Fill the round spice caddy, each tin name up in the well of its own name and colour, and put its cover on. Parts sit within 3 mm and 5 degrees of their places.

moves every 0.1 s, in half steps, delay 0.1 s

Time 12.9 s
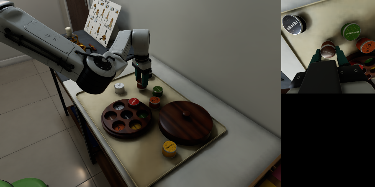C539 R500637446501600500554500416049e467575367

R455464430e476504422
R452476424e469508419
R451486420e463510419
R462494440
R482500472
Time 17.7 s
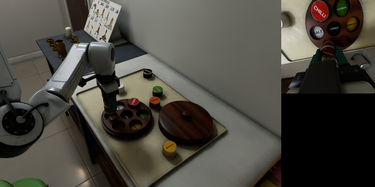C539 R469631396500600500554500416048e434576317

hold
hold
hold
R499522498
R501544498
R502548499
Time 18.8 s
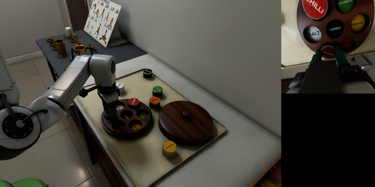C539 R469643395500600500555500416048e431579318

hold
hold
hold
hold
hold
R499472504
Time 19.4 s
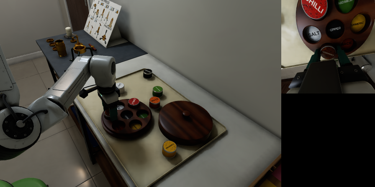C539 R469643395500600500555500416056e431579318

R502448514502500499507
R505454546
R508476579
R507492600
R508496602e562522586
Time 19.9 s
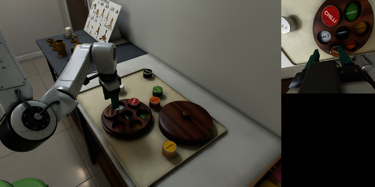C539 R470635407500600501555500416063e438580324

R508498604
R510500603
R510502603
R509502599500500500500
R507508583
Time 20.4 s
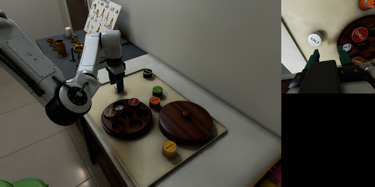C539 R473635434500600500554500416063e452585348

R505510561
R503506532
hold
R502500499
hold
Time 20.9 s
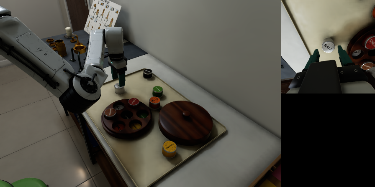C539 R473637445500600500554500416063e456587361

hold
hold
R502522499e499500498
R502542499500500500475e496506499
R502546499
R500534500
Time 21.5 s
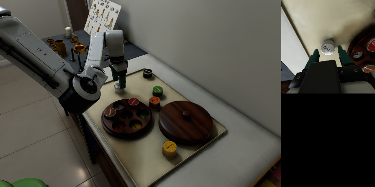C539 R474641445500600500554500416063e456587361

R500518500
hold
hold
R498498501500500500485
hold
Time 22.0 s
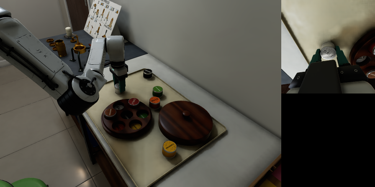C539 R474646445500600500554500416049e455588361

R499494498
R500472492
R501446483
R503438460
R505444436e512462439
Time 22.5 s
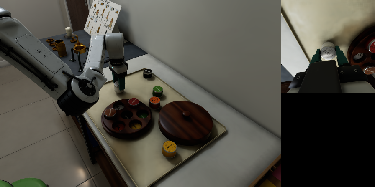C539 R474640443500600500554500416049e455587359

R506460419e510448418
R505476409e492458413
R504490405e470476415
R506498409e463482421
R504500426
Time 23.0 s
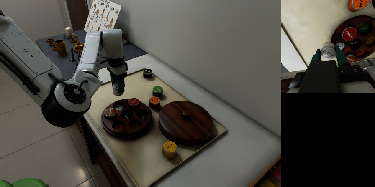C539 R475631422500600501554500416049e453579339

R501500446
R502498470
hold
hold
hold
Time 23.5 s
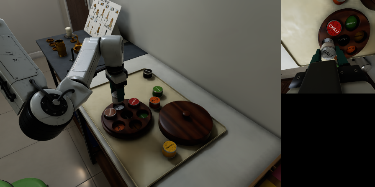C539 R476631410500600500555500416049e448576329

hold
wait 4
R501524502
R501546502
R501550502
R500540500
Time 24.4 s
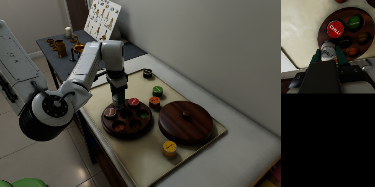C539 R476639411500600500554500416049e446579330

R498530501
R500520500499500498510
R500510500500500500507
hold
hold
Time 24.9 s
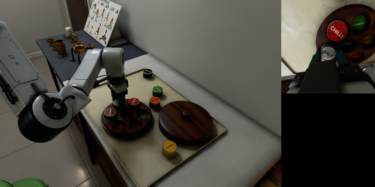C539 R476643411500600500554500416050e445580331

hold
hold
hold
hold
R501472502
R505446511499500498507
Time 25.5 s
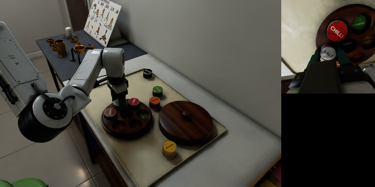C539 R476643411500600500554500416056e445580331

R521452544e543486536
R538474576
R548492597
R549498600
R549500600e552490597
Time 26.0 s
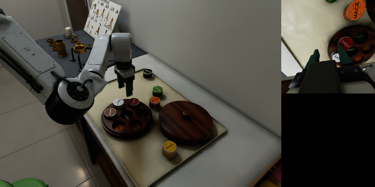C539 R484635427500600500554499416063e456578343

R551498598e550482596
R551498598e545480600
R551500600e537478602
R551500600e532474605
R553498599e524470607
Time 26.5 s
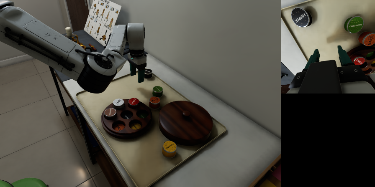C539 R497635453500600499554499416063e468574370

R550500596e516470610
R548502590e510468607
R538508575
R530510556
R518508528
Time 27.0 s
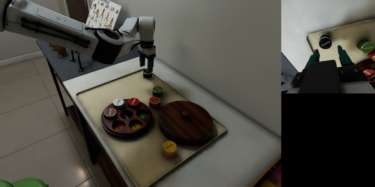C539 R509636477500600499554500416063e472566401

R508502508
hold
hold
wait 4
R501500498
hold
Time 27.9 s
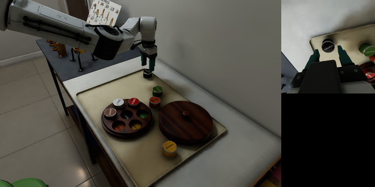C539 R510637478501600500554500416063e471565403

R500500500
hold
hold
R500520500501500502500
R500542500501500502475
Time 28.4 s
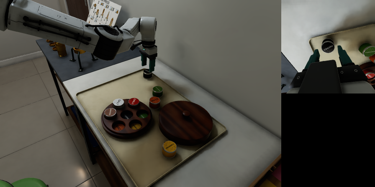C539 R510637478501600500554500416063e471565403

R500546500
R500532500
R500516500
hold
hold
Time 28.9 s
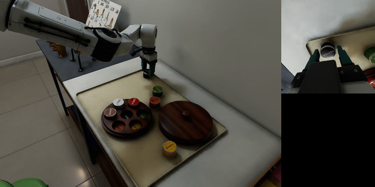C539 R510646478500600500554500416058e469569405

R500500500500500500484
hold
R499496498
R495472491
R492448477e520486455
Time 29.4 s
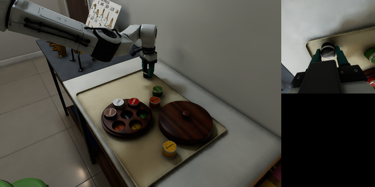C539 R510645478500600500555500416049e469569405

R486440450
R478446421
R471460404
R469476399e494518390
R468488395e484518392
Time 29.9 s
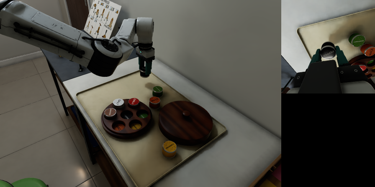C539 R504632458500600501554500416049e472570378

R466494393e475520395
R466498395e467520399
R468500395e462516401
R468502395e458512402
R466502395
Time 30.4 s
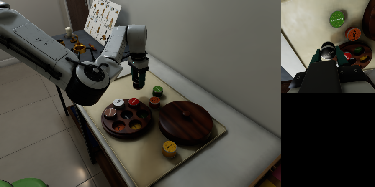C539 R497631433500600501554500416049e465574356

R466500395
R468500395
R469500397
R471500404e445488422
R477500425
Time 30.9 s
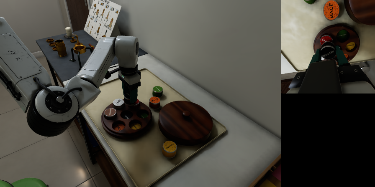C539 R488631406500600501554500416049e450576332

R483500447
R492500471
hold
hold
hold
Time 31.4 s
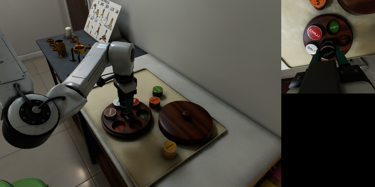C539 R486631397500600500555500416049e442574322

hold
R500522500
R500544500
R500548500
R500538500
R500530500
